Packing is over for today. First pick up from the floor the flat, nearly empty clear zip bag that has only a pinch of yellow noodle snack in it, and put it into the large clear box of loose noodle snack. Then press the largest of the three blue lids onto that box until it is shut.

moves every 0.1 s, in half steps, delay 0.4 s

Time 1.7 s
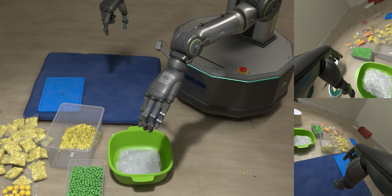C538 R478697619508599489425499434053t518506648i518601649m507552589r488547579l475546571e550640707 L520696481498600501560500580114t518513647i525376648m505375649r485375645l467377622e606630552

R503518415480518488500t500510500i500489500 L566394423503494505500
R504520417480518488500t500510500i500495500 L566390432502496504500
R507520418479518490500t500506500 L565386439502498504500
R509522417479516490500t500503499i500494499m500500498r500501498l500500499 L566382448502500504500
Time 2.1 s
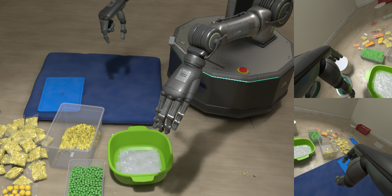C538 R479700604513597477418498443033t518519648i518587649m507552589r488547579l475546571e550643696 L530682466495600502554501584114t518513647i525376648m505375649r485375645l467377622e613629542

R511522416478516493500t500501500i500497500m500500499r500501500l500501500 L567378456502502504500
R513524417478516493500t500503500 L568376467501504502500
R514524418479516495500t500503500i500498500r500500501 L571376477500508500500
R517526419478514493500t500506499i500495499m500500497r500500497l500500497 L572376487499510498500
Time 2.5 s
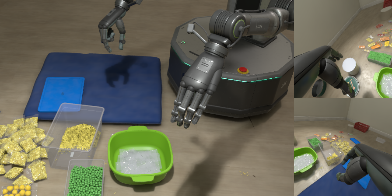C538 R479703590517592465413498451019t518529648i518580649m507552589r488547579l475546571e550645686 L541664455493600503552502585114t518513647i525376648m505375649r485375645l467377622e622627531

R517526419478514493500t499500500i499500500m500500501r500499500l500499500 L575376497498512496500
R518526421478514493500t499500500r500500501 L576376508499514494500
R520526420478516493500 L579378518498518492500
R518524426481514494500i500501500 L575390524497518490500
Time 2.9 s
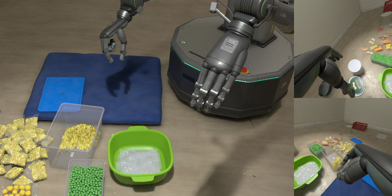C538 R482707576517587454409497459014t518532648i519576649m507552587r488548579l475547571e552645676 L552645450491600503554503584114t518513647i525376648m505375649r485375645l467377622e632623521

R515522434484512495500 L568406528497516490500
R511518447487510496500 L554426526499514489500
R509512461489508497500 L541444522500510491500
R508508476 L525462514499508494500
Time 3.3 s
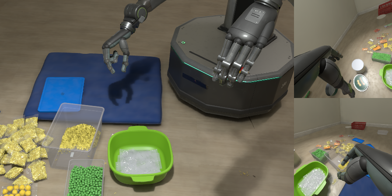C538 R485711562517580442406496467013t517533648i518577649m507552588r488548579l474546571e552645666 L564626451494600501561502579114t518513647i525376648m505375649r485375645l467377622e644617511

L514478509
hold
hold
R500498500
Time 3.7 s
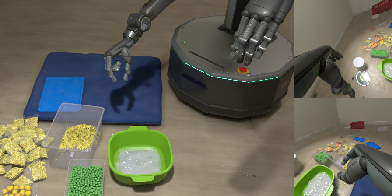C538 R487714553516575436404497472014t517533648i518578649m507552588r488548579l474546571e552644658 L573614455499600500566501575114t518513647i525376648m505375649r485375645l467377622e652611504

L501498502
hold
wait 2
R498496501 L500496504
hold
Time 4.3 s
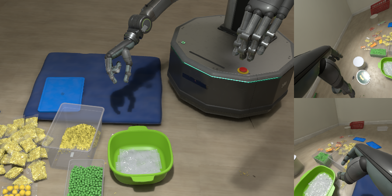C538 R487714552516575435404496473014t517533648i518578649m507552588r488548579l474546571e552644657 L575612455500600500568500574114t518513647i525376648m505375649r485375645l467377622e654609502

hold
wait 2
R501502502 L501500502
R501510502e499512498 L501508502e497510499
R501524502e499524498 L501522502e497524499
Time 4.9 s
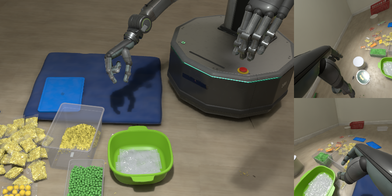C538 R487714552516575435404496473014t517533648i518578649m507552588r488548579l474546571e552644657 L575612456500600500568500574114t518513647i525376648m505375649r485375645l467377622e654609502

R500538500e499540498 L501536502e497540499
R500552500e496550497 L498550501e498552501
R500564500e494554496 L498562501e498560505
R499566503e494556496 L499564503e498562505
R499562503e496556497 L501560502e497560504
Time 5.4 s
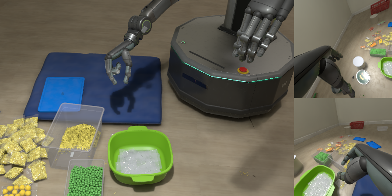C538 R487716552515575435404496473014t517533648i518578649m507552588r488548579l474546571e552645657 L575615456500600500568500574114t518513647i525376648m505375649r485375645l467377622e654611502

R499556503e499556498 L501554502e498558501
R500554500e499556498 L501554502e497556499
R500556500e499556498 L499554503e498558501
R500556500e499556498 L499556503e498558501
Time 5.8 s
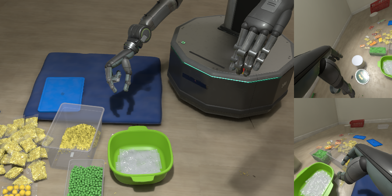C538 R487727552516575435404497473014t517533648i518578649m507552588r488548579l474546571e551654656 L575625455500600500568500574114t518513647i525376648m505375649r485375645l467377622e654620503

R500556500e499556498 L499556503e496558502
R501552502e500556500 L501552502e497556499
R501552502e500556500 L501552502e497554499
R501552502e500556500 L501550502e497554499
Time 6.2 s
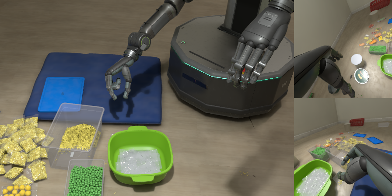C538 R487736552516575435404496473014t517533648i518578649m507552588r488548579l474546571e551663656 L575634456500600500568500574114t518513647i525376648m505375649r485375645l467377622e654629503

R500556500e499556498 L499552503e497556499
R500556500e499556498 L499554503e497556499
R500556500e499556498 L498554501e497556499
R500554500e499556498 L500554500e497556499
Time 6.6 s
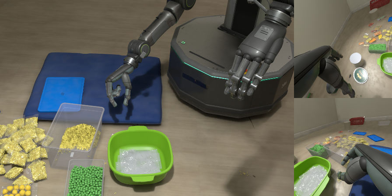C538 R487744552516575435404496473014t517533648i518578649m507552588r488548579l474546571e551672656 L575642456500600500568500574114t518513647i525376648m505375649r485375645l467377622e654638503

R500552500e500556500 L501550502e497554499
R498544501e503556501 L501544502e497550495
R498532501e505548502 L501532502e496540493
hold
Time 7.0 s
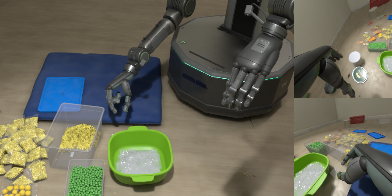C538 R487754552516575435404496473014t517533648i518578649m507552588r488548579l474546571e551681656 L575652456500600500568500574114t518513647i525376648m505375649r485375645l467377622e654647503

R500508500
hold
hold
hold
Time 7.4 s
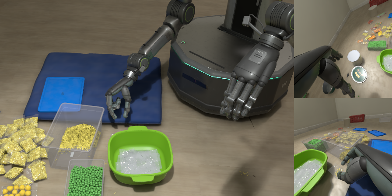C538 R487761552515575435404496473014t517533648i518578649m507552588r488548579l474546571e552690657 L575659456500600500568500574114t518513647i525376648m505375649r485375645l467377622e654655503

hold
hold
R502504495
R501510488
R502516477
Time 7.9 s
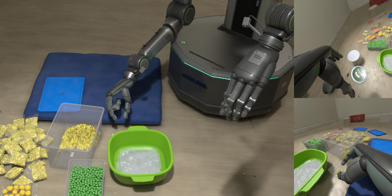C538 R487762552516575435404496473014t517533648i518578649m507552588r488548579l474546571e552691657 L575660456500600500568500574114t518513647i525376648m505375649r485375645l467377622e654657502

R501522470500502500500
R502526465
R501528463503502501500
R501528463
R501526463504502503500
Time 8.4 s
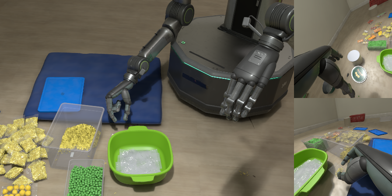C538 R487763550516575435404496473014t517533648i518578649m507552588r488548579l474546571e551691655 L575660456500600500568500574114t518513647i525376648m505375649r485375645l467377622e654657502

R500524469505504502500
R500522473505504502500
R499518476507504501500
R497516477507506501500
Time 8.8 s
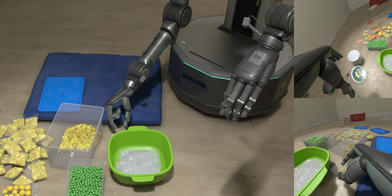C538 R487768544515575436404496474014t517533648i518578649m507552588r488548579l474546571e547690648 L575660456500600500568500574114t518513647i525376648m505375649r485375645l467377622e654657502

R495514478507506501500
R493514477508506503500
R493516477508506503500
R492514475508506503500
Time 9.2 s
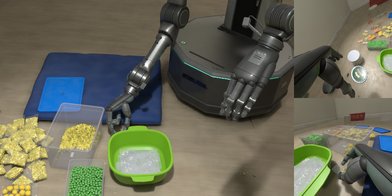C538 R487772540513577438403496476014t517533648i518578649m507552588r488548579l474546571e543687641 L575660456500600500568500574114t518513647i525376648m505375649r485375645l467377622e654657502

R492510480
R494506483505502502500
hold
R497500495
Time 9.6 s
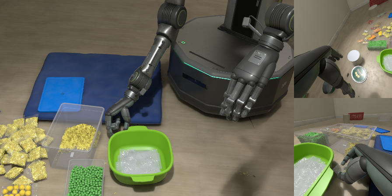C538 R486775536510580441402496479014t517533648i518578649m507552588r488548579l474546571e540685634 L575660456500600500568500574114t518513647i525376648m505375649r485375645l467377622e654657502

hold
hold
R500496500
hold
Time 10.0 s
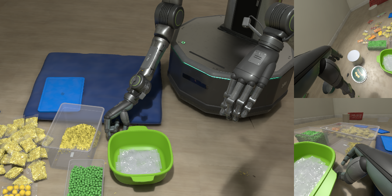C538 R485777534508582443402496480014t517533648i518578649m507552588r488548579l474546571e536682628 L575660456500600500568500574114t518513647i525376648m505375649r485375645l467377622e654657502

hold
hold
hold
hold
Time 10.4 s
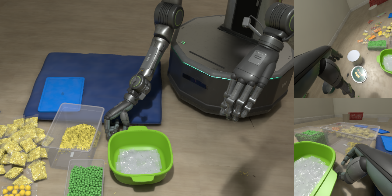C538 R485777533508582443402496480014t517533648i518578649m507552588r488548579l474546571e536681628 L575660456500600500568500574114t518513647i525376648m505375649r485375645l467377622e654657502

hold
R501500502
R501502502
R501504502
R500506500
R500506500
R500506500
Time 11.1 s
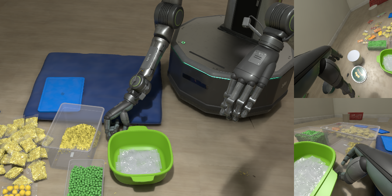C538 R485777533508582443402496480014t517533648i518578649m507552588r488548579l474546571e536681627 L575660456500600500568500574114t518513647i525376648m505375649r485375645l467377622e654657502

R499508503
R501506502
R501508502
R501496502t500501500
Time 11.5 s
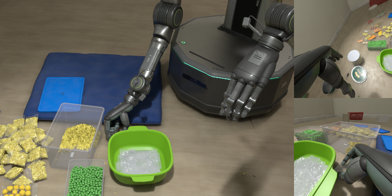C538 R485778533508582443402496480014t517533648i518578649m507552588r488548579l474546571e534680626 L575660456500600500568500574114t518513647i525376648m505375649r485375645l467377622e654657502

hold
R504494503i499501500
Rt497500500
hold
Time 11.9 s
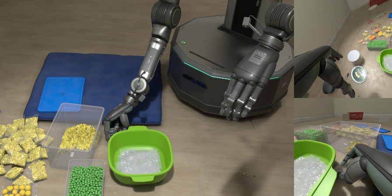C538 R484779533508582443402496480014t518533648i518577649m507552588r488548579l474546571e532678623 L575659456500600500568500574114t518513647i525376648m505375649r485375645l467377622e654657502

Rt498500501
hold
Ri500499500
Rt500503500i501496500
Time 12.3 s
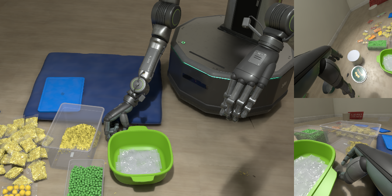C538 R484779533509582443402496480013t519534648i518577649m507552588r488548579l474546571e533679624 L575660455500600500568500574114t518513647i525376648m505375649r485375645l467377622e654657502

R501496502t500507499i501495500
Ri501495500
R501494502t499506499i500495500
Rt499504500i500495500
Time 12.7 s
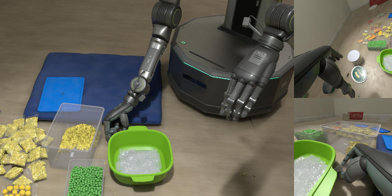C538 R484779533508582443402496480013t518534649i518578649m507552588r488548579l474546571e533679624 L575660456500600500568500574114t518513647i525376648m505375649r485375645l467377622e654657502

Ri500495500
Rt500503500i500495500
R500498500t500504500i500495500
Rt500504500i501494500
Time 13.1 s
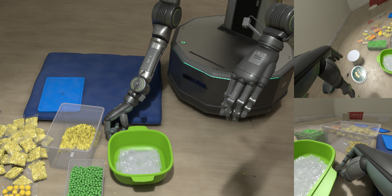C538 R484779533508582443402496480003t518541648i519572649m507552588r488548579l474546571e533679625 L575660456500600500568500574114t518513647i525376648m505375649r485375645l467377622e654657502

Rt500504500i501494499
Rt500505500i501493499
hold
Rt501505498r500500499
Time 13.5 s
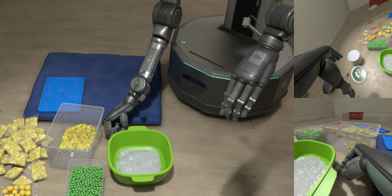C538 R485779533508582443402496480000t518544648i519566650m507552588r488548579l474546571e534680625 L575660456500600500568500574114t518513647i525376648m505375649r485375645l467377622e654657502

Rt501510497i502491497m500500496r500500496l501501497
hold
Rt500510498i501492498m500500496r500500496l501501497
R501496502t500509498m500500496r500500497l500500497
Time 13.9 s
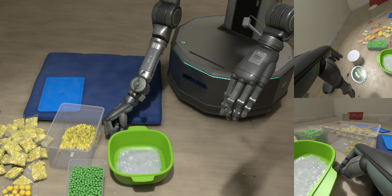C538 R484779533508582443402496480000t518546649i520563650m507552588r488548579l474546571e533679624 L575660456500600500568500574114t518513647i525376648m505375649r485375645l467377622e654657502

Rt500510497i500494498m500500496r500501497l500500497
Rm500500497r500501497l500501498
Rm500500498l500501498
Rr500501498
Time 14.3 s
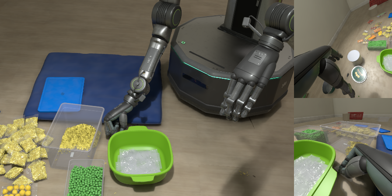C538 R484779533508582443402496480000t518546649i521558648m507552585r488548575l475547568e533679624 L575660456500600500568500574114t518513647i525376648m505375649r485375645l467377622e654657502

hold
hold
hold
hold
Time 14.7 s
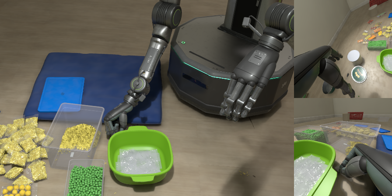C538 R484779533508582443402496480000t517547649i520560649m507552580r488549571l474548564e533679625 L575660456500600500568500574114t518513647i525376648m505375649r485375645l467377622e654657502

hold
R500492504
R501486506
R504480507499500498500
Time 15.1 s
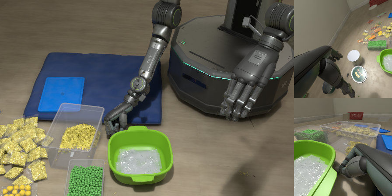C538 R484779533508582443402496480000t517547649i520560649m507552580r488549570l474548564e533679625 L575660456500600500568500574114t518513647i525376648m505375649r485375645l467377622e654657502

R505476511496498497500
R507474514495498498500
R508474520493496499500m500501499
R509474522493496499500
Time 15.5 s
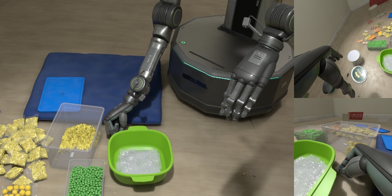C538 R484779534508582443402496480000t517548649i520560649m507552580r488549570l474548564e534680626 L575660456500600500568500574114t518513647i525376648m505375649r485375645l467377622e654657502

R508474525492494497500
R507474526490494498500t502505499i500499500m500500501
R504474529490494498500m500499504r500499503l501499503
R503472532490494498500m500499506r500499505l501499504
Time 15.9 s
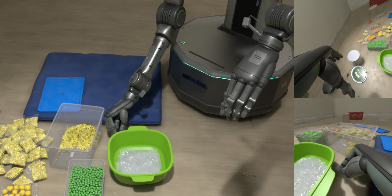C538 R485775536510581442402497479000t516547649i520560649m507552579r488549570l474548564e539684633 L575660456500600500568500574114t518513647i525376648m505375649r485375645l467377622e654657502

R502470535492494497500t501504499i500499500m500499506r500499505l500499505
R501472533493496499500i500499500m500500504r500500504
R501474529495496498500t501505499m500500503l500500502
R500480522496498500500t502506498i501497499m500500501
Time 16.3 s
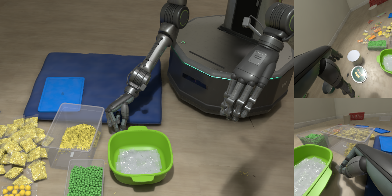C538 R487772539512579439403497477000t517547649i520560649m507553579r488549570l474548564e544687640 L575660456500600500568500574114t518513647i525376648m505375649r485375645l467377622e654657502

R500486518t501503499i500499500
Rt501502499i500501500
Rt501503499i500499500m500500501r500499501
Rt501506498i501495498m500500499r500500499
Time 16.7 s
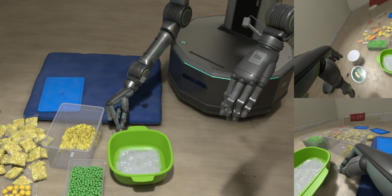C538 R487767544515576436403497474000t517547649i520562650m507552587r489548577l474547569e548690648 L575660456500600500568500574114t518513647i525376648m505375649r485375645l467377622e654657502

Rt501506498m500500497r499500497l500500498
Rm500500496l501500497
Rm500500497r500500497
Rm500500497r500501498l500501498
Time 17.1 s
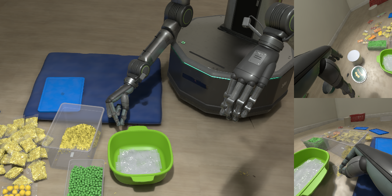C538 R487765547515575436404497474000t517548648i520563650m507552587r489548577l474547570e549690651 L575660456500600500568500574114t518513647i525376648m505375649r485375645l467377622e654657502

Rr500501498
Ri501496499
Rt501504498l501500499
hold
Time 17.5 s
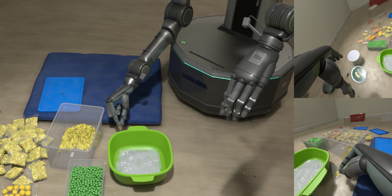C538 R487765547515575436404497474000t517549648i520562649m507552584r488548574l475547567e549690651 L575660456500600500568500574114t518513647i525376648m505375649r485375645l467377622e654657502

hold
hold
hold
hold
